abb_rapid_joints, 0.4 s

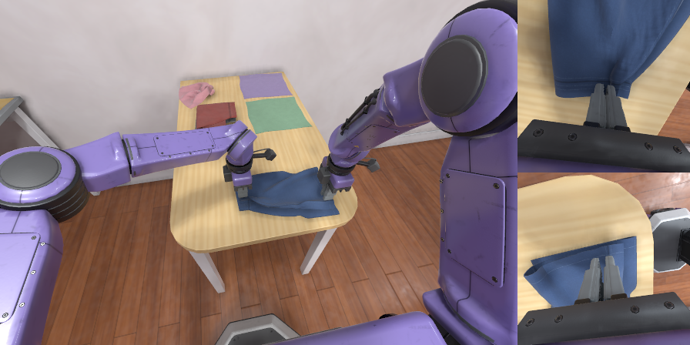R joints 147 -4 -9 115 26 -40 -98, 454 -285 841, -1 1 -100, -100 0 1, 9. L joints 103 7 68 79 81 87 -48, 507 -31 841, 0 0 -100, -100 -1 0, 4. Torso joints 671. Base. Head -10 50. Camera 126 -14 1383, 63 -11 -76, -18 -98 0
T_ROB_R: MoveAbsJ [146.5,-4.4,-9.0,114.5,26.2,-39.8,-98.3], vmax, fine, tool0;
T_ROB_R: g_MoveTo 8.6;
T_ROB_L: MoveAbsJ [102.7,7.1,68.0,79.3,81.5,86.9,-47.5], vmax, fine, tool0;
T_ROB_L: g_MoveTo 4.2;
Set_torso [671.1];
Set_base [0.0,0.0,0.0];
Set_head [-10.1,49.9];

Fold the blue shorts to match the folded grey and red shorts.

T_ROB_R: MoveAbsJ [143.2,-3.5,-8.4,114.5,25.2,-35.5,-99.7], vmax, fine, tool0;
T_ROB_R: g_MoveTo 6.7;
T_ROB_L: MoveAbsJ [100.4,6.8,67.0,79.4,80.3,84.6,-45.7], vmax, fine, tool0;
T_ROB_L: g_MoveTo 7.1;
